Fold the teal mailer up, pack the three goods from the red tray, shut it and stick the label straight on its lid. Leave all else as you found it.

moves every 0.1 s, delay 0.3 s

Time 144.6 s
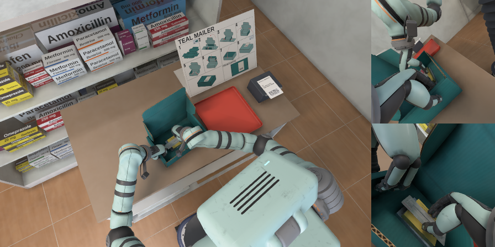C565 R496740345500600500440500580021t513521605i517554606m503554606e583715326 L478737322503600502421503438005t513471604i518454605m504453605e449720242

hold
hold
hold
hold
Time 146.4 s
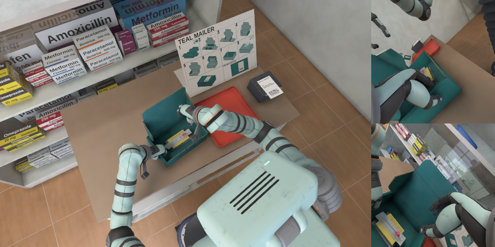C565 R504694348491599510432487573035t512515605i517563606m503563606e580703335 L478737322503600502421503438005t513471604i518454605m504453605e449720242

R482477534505499505500m500499500
R478491536504500503500
R486497523
R496499507
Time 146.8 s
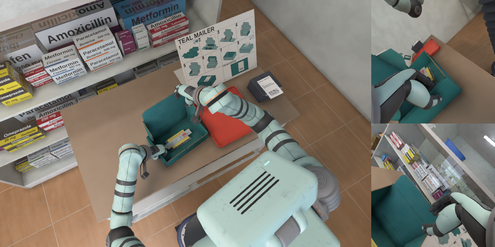C565 R502678356485598515431479569029t513519604i517560605m503561605e577692341 L478737322503600502421503438005t513471604i518454605m504453605e449720242

R501500500501500501500
R501499499
hold
R500500499
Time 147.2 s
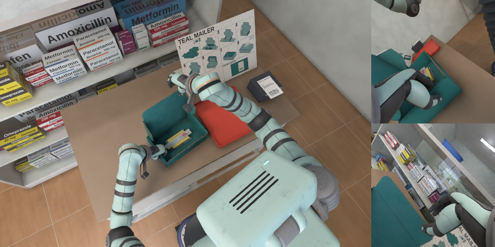C565 R495675367482597518432475568029t513518605i517560606m503560605e573689342 L478737322503600502421503438005t513471604i518454605m504453605e449720242

R500507499
R501513499499500500500
R501515499
R500514499500500499500
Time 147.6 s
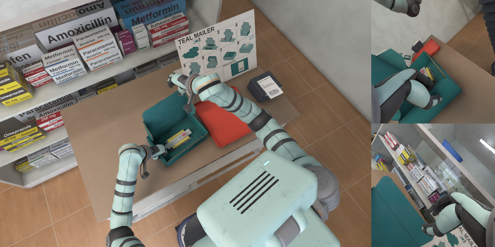C565 R495676367482597518432474568029t513518605i517560606m503560605e574689341 L478737322503600502421503438005t513471604i518454605m504453605e449720242

R500508499
hold
hold
Rt500504500i500496500m500497500
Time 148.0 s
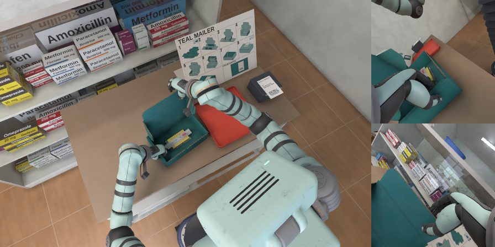C565 R495683367483597518431475568029t513518605i517560606m503560605e575693340 L478737322503600502421503438005t513471604i518454605m504453605e449720242

Rt500506500i500494500m500495500
Rt500506500i500494500m500495500
Rt500505500i500494500m500494500
Rt500505500i500494500m500494500
Rt500505500i500494500m500494500
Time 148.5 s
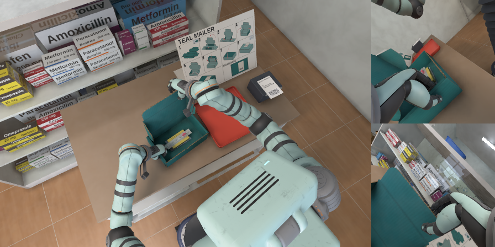C565 R495683367483597518431475568026t513520605i517558606m503559605e576694340 L478737322503600502421503438005t513471604i518454605m504453605e449720242

Rt500506500i500493500m500494500
Rt500506500i500493500m500494500
Rt500506500i500493500m500494500
Rt500506500m500494500
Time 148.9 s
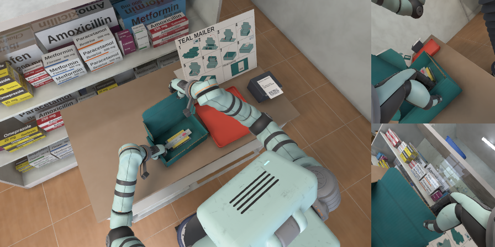C565 R495683367483597518431475568011t513527605i517550606m503551606e576693340 L478737322503600502421503438005t513471604i518454605m504453605e449720242

Rt501508497i500492497m500498498
Rt502523489i499484493m500495496
Rt505535479i498477487m501491493
Rt505538476i498476486
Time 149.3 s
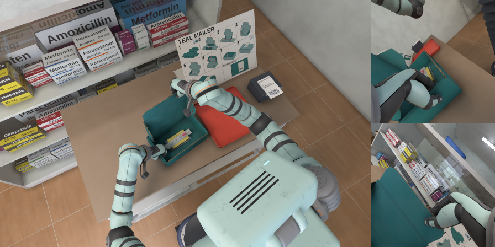C565 R495683367483597518431475568001t513531606i518545606m503544606e576693340 L478737322503600502421503438005t513471604i518454605m504453605e449720242

Rt505538476i498476486m500491495
Rt505536478m498490495
Rt504536478
Rm497489494
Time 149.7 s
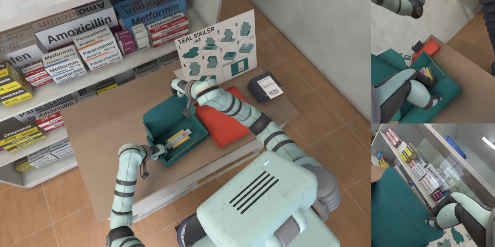C565 R495683367483597518431476569000t513533605i517542606m505542603e576693340 L478737322503600502421503438005t513471604i518454605m504453605e449720242

hold
R501498499501500501500
R502499498505500506500
R504500496510500511500
R505500495512500512500
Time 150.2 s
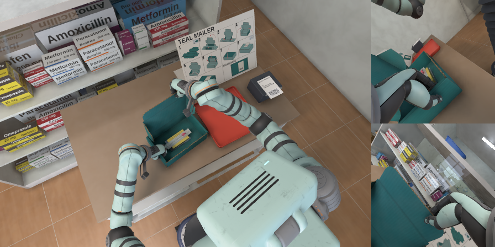C565 R495683367483597518431475569000t514534604i518543606m506542604e576693340 L478737322503600502421503438005t513471604i518454605m504453605e449720242

R506501494513500513500
R507502493513500513500
R508502491513500513500
R510505488513500513500
